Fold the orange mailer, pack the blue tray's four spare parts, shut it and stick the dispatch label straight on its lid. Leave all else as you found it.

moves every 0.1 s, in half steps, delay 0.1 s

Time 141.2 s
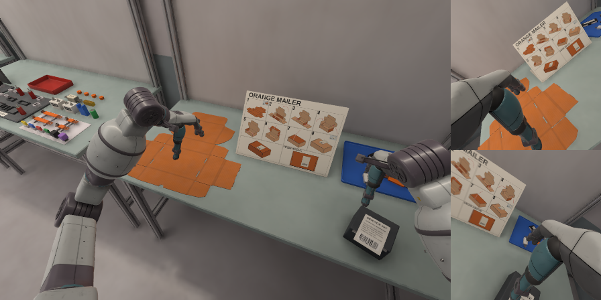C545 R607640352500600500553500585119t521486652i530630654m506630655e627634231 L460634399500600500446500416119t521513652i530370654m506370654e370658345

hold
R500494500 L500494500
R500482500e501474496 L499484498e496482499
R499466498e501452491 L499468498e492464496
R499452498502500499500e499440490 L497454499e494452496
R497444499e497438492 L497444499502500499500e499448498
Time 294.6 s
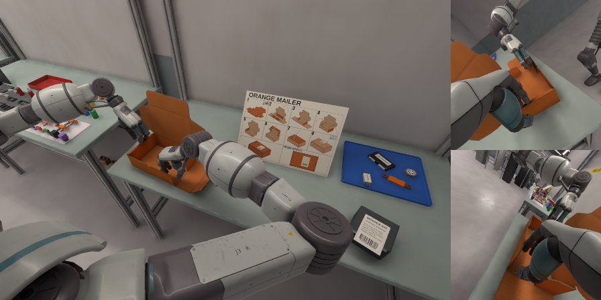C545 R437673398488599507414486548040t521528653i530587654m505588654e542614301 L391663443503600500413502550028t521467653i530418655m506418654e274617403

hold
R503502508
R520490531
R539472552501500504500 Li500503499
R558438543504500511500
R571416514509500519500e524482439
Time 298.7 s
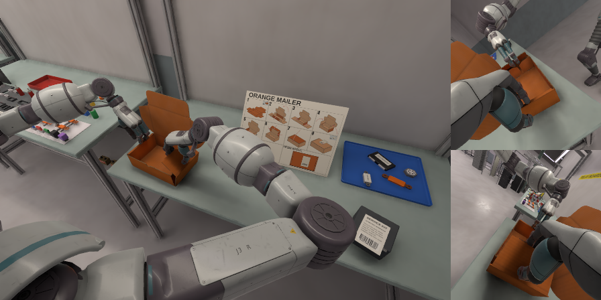C545 R442660408486599508414483549040t521528653i530588654m505588654e542609305 L391663443502600500413502550029t521466653i530418655m506417654e274617403

R479514518 Lm498482507
hold
R501510504500500502500t500507499
Rt500507499 Li500505500
Rt500507499
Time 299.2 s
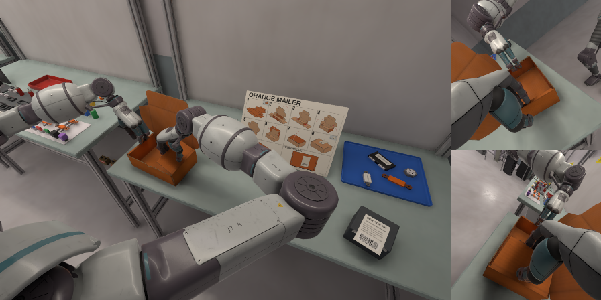C545 R437661411497600502413496550043t522525654i530589655m505588654e538605316 L391663443503600501413502550028t521466653i530418654m506418654e274617403

Rt500508499 Lm499481507
Rt500509499
hold
R515496495507500515500t500507499i500500501m500496500
R545474480518500533500t500508499i500501500m500495500
R572460469527500548500t500506500m500495500
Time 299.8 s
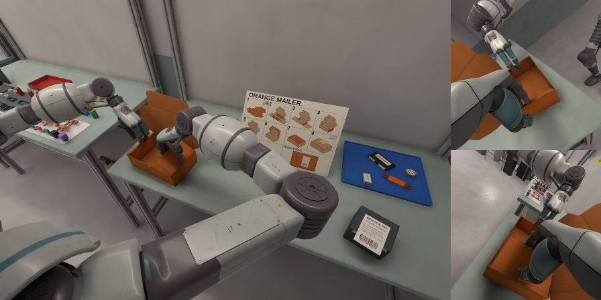C545 R437660411494600504414493550040t521528653i530589655m505588655e539606314 L390663443503600500413502550028t521466653i530418655m506417654e274617403

R581458466529500554500t500505499i500494499m500499499 Li499504498
R582466468527500552500i500493499
R584474469524500547500t500504499i500493499m500499500e511552374
R586478467521500539500t500504499i500496499e504538392 Li500504499
R587486463512502524500i500497500m500498500
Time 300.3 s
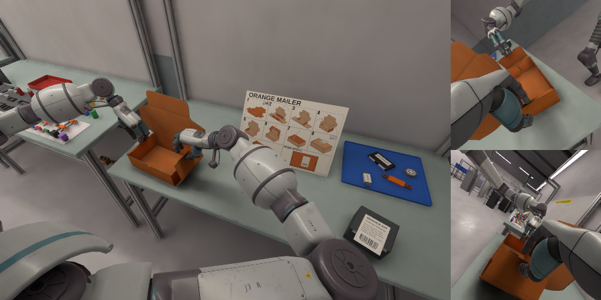C545 R455649403455586526426448543027t522535652i530583654m505584654e546619279 L391663443503600500413502550028t521466653i529418654m506418655e274617403

R585498461t500497501i500502501m500499500
R570518470500500502500t500500501i500501501m500499500
R554532481t501509498i500494499m500496499
R531526493t500498500i500500501m500501500
Rt499495501i500502500
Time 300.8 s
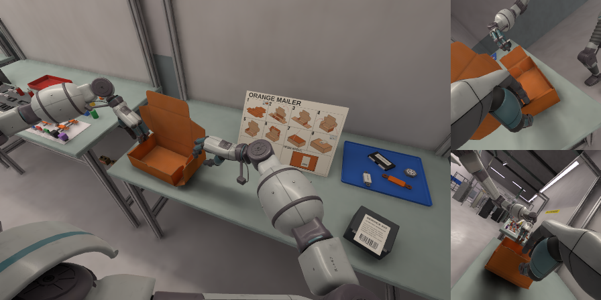C545 R473650394447579531432438540021t522539652i530580654m505581654e547620262 L391663443503600501413502550028t521466653i529418654m506418655e274617403

Rm500502501 Li501504499m499481506
R501504504
R501516504500500502500t500496500i500503500m500502500e500502498
R499556504506500513500t500493500i500506500m500506500e489534494
R491588508512500520500t500493500i500507500m500507500
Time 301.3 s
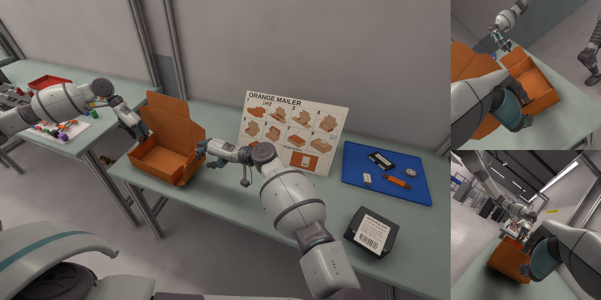C545 R474651393447578531432438539029t521534653i530583654m505583654e547620261 L391663443503600500413502550029t521466653i530417654m506417654e274617403

R467572522509500517500e469584511
R444530538e476562535 Li500505499m498482506
R427504547 Li499505500
R425504547
R430518542497500496500
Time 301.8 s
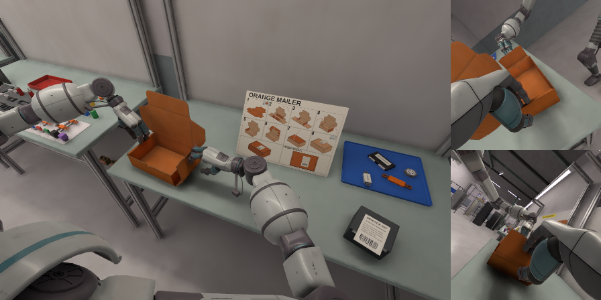C545 R464663399439571536439429535042t521527653i530589654m505590654e541636267 L391663443503600500413502550029t521466653i530418655m506417654e274617403

R440524541494500491500e493504556 Li500505499
R450520539489500482500e505472562
R459510535485500474500e515444566
R470504527482500467500m500499500 Lm499483507
R479506518479500463500 Li500505498
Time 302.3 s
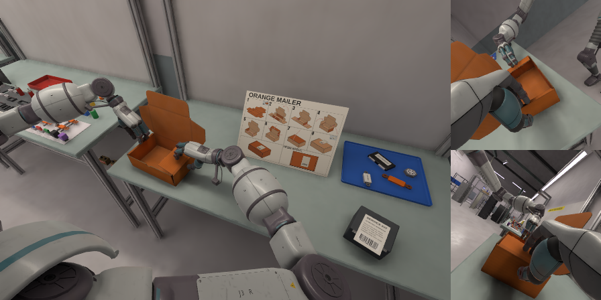C545 R449667408447579530431439539043t521527653i530590654m505590654e540634283 L391663443502600500413502550029t521466653i530418655m506417654e274617403

R484508515477502459500m501499500
R488514512474502458500
R490518512475500460500 Lm499482507
R491522510477500461500e488444573 Li500504499
R495528509480500467500e486456563
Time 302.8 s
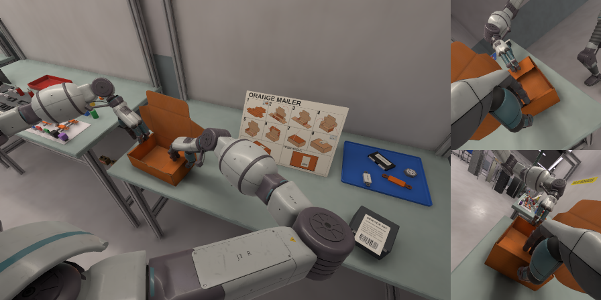C545 R446669410478597513416475548042t521527653i530590654m506589654e542614301 L391663443503600500413502550028t521466653i530418655m506418654e274617403

R499532506485500472500
R501534504489500482500m499500501
R503528504492500489500
R503520504495500495500
Rm500499500
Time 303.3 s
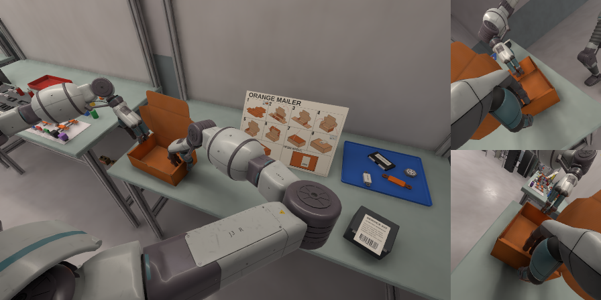C545 R446676410499600501413499550043t521527653i530590654m506590655e539608312 L391663443503600500413502550028t521466653i530418655m506418654e274617403

Ri500499501m500499500
hold
Rt500501500i500501500
R503506504t500504501 Lm499481507
R507508503
R509510503t500505500 Li500503498
R509510503t500506499
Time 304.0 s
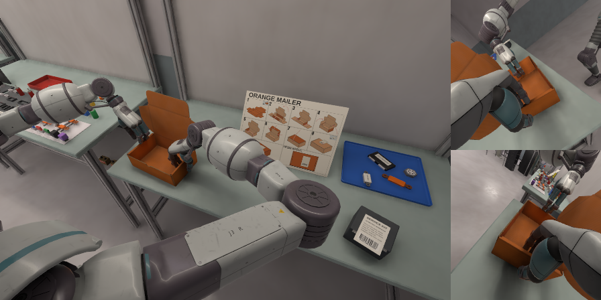C545 R446677410500600500413500550041t521529654i530591655m506590655e539609312 L391663443503600500413502550028t521466653i530418655m506418654e274617403

R509510503t500506499 Li500504499
R509508503t500504500
R509508503 Lm499482507
R508510501t500502500 L498526502
R508510501t500503500 L498490502e505486507
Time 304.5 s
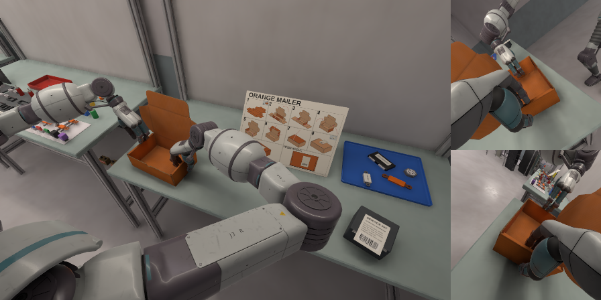C545 R448678410500600500413500550034t521536653i530591655m506590655e539609311 L391663443503600500413502550029t521466653i530417654m506417655e274617403

R509508503t500503500 L507458491499500504500i500501500e501476508
R508506501t500503500 L535444453495498495500i500497501m500495501e499484504
R506504497500502500500t500501499i500498500m500498499 L562452412492496489500m501511496e498500498
Rt501506498i500495499m500496499 L583478390494496489500m501514495e511514502
Rt501511497i500492499m500495499 L596498388494498491500m500512495e530522511
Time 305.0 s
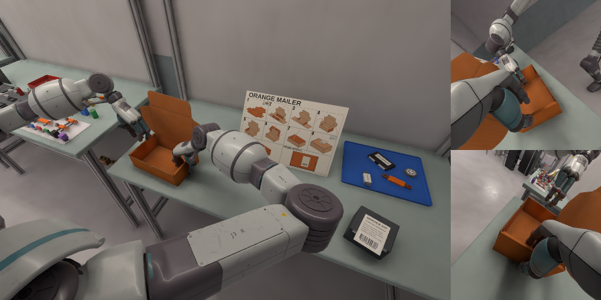C545 R450680410500600500414500550031t521539653i530591654m506590655e540609310 L397654435505600497413506548034t521467653i530419654m505406660e274615403

Rt501512497i500493499m500495499 L605510389494500491500e543528517
Ri500494499m500495499 L604512395495500493500e554530519
Ri500493499 L594518411497500494500e558530518
Rt501510497m500495499 L585524429e560530518
L578530446499500496500e560530516
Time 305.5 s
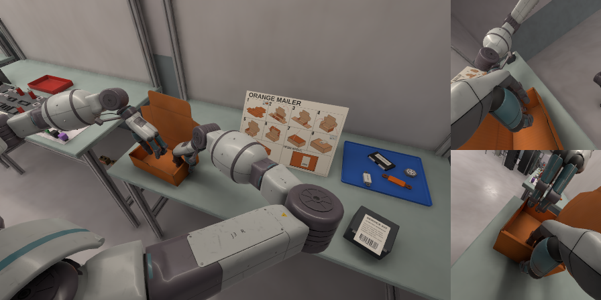C545 R450680410500600500414500551024t522542652i530586654m506587654e540609310 L422655407511599494413512547028t521467653i530418654m505417655e285621408

R500502500m500495499 L566528458
L539516477
L515506491
hold
hold
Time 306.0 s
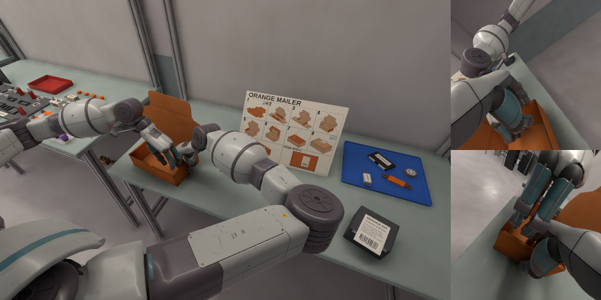C545 R450680410500600500414500551023t522542652i530586654m505586655e540609309 L435660398512599494413513547028t521467653i530418654m505417655e296626411

hold
hold
R500498498
L500500498
hold
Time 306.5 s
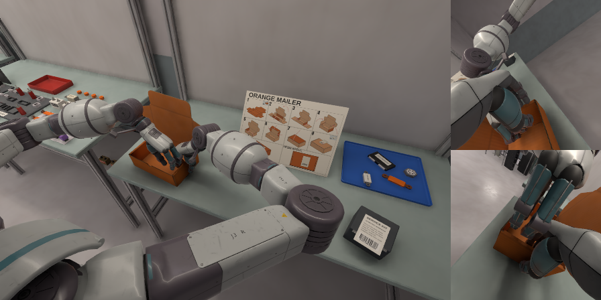C545 R450680409500600500414500551023t522543652i530586654m505586655e540609309 L435660398512599494413514547028t521467653i530418654m505417655e296626410

hold
R502500500
Rt501519494i499488497m501492497
R504498499t502528489i499481495m501489496
R506498497t503529489m501489496
R506498497i500481494m500488496
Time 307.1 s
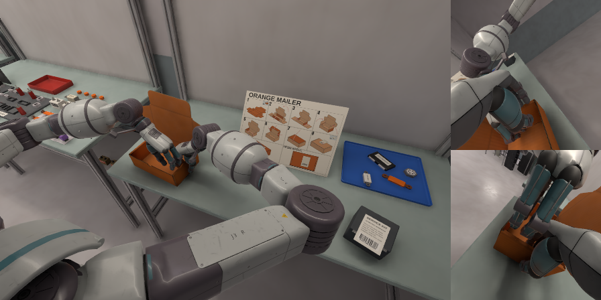C545 R450680409500600500414500551021t522544652i529585654m506585654e540609309 L435660398512599494413514547028t521467653i530418654m505417655e296626410

R504498497i500482494
R504498499500502500500m500491497
R504498499t502518492i500485495
hold
Rm501492498
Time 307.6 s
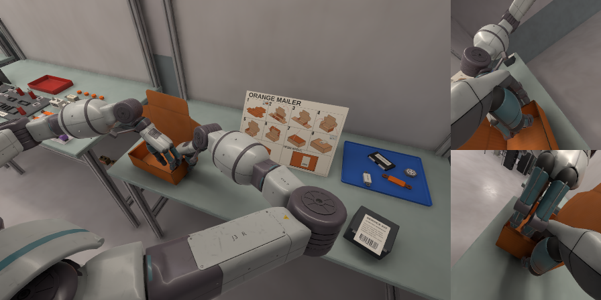C545 R451679409499600500414500551004t522554649i530578652m506579652e541609308 L435660398512599494413514547028t521467653i530418654m505417655e296626410

hold
hold
R500504500 L502506502
R500508500t502520492i500485495m500491497 L507514503500502500500
R500508500 L506522501
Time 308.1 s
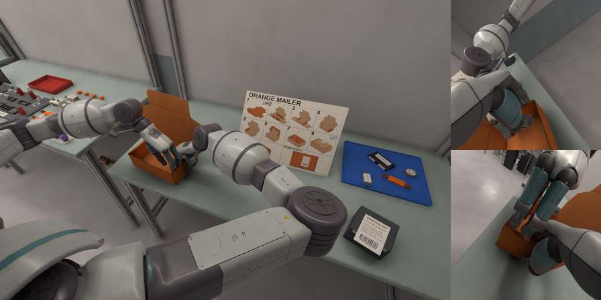C545 R452679409500600500414500551004t522554650i530577652m506578653e541609308 L435660398512599494413514547028t521467653i530418654m505417655e296626410

L504524501
R500502500i499484495m500490496 L500524500
L498530500
L498538500
L498546500i500499501
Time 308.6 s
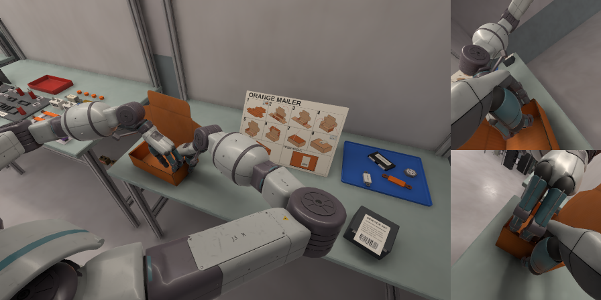C545 R452681409500600500414500551004t522553650i530577653m506578653e541610308 L436664398514599493413515548028t521467653i530419654m505419654e297628410

L498546500m501498501
hold
hold
Li500498502m500497501
Rt501511496i500491498m500494498 L498532500t500505500i500493502m500491501
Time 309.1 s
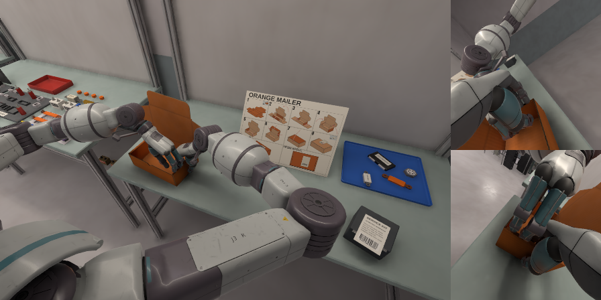C545 R452681408500600500414500552004t521553650i529577653m506578653e541610308 L437664398516598491414518547027t521466653i530418654m506419654e296630409

Rt500501500i500499500m500499500 L498510500t500508500i500488502m500487501e505486507
Rt500500499i500501500m500501500 L500488500i500488501m500487501
R498498502t500500499 L502464500i500492501
R496500503i500501499m500501499 L477454508502498502500i500500499m499497500
Rt500499500i500501500m500501500 L430468528499496496500i500504499m500504499
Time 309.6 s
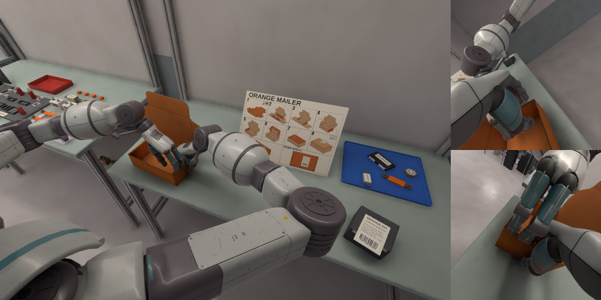C545 R452681409500600500414500551008t521551651i530579654m505579654e541610308 L436661399513599493413515548048t521474653i530405656m506405655e297627410

R496500501t500495500i500505500m500505500 L397482552494496491500i500504499e394482461
Rt500482502i500512501m500509501 L392486567492500487500m500504500e397484457
R496478501t500478502i500514501m500512501e503484504 L399486574492502489500i500501500e416486460
R502442502t500482502e505466503 L403486575494504489500e428486462
R504412501i500504500m500504500e506456501 L410490580494504491500e446488469
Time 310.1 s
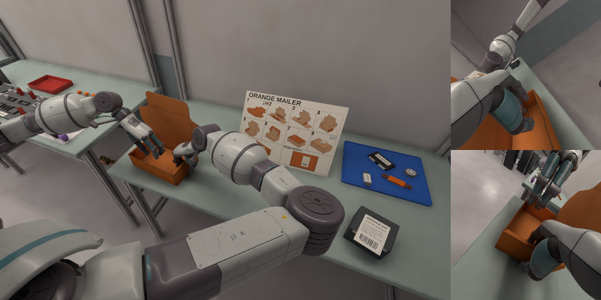C545 R450679409500600500414500551034t521535652i530590654m505589654e541609308 L414655411521597489414523546045t521475653i530409654m506409654e276622402

R500404498i501500500m501500500e506458501 L418494589494504491500e466494479
R479422506498512498500i500498500m500498500 L425498596492504491500e484498491
R446454517498534498500 L430500601492504491500
R422482530500546498500i500497500m500498500 L432500603495502493500
R418500532500544500500 L432500601495502493500
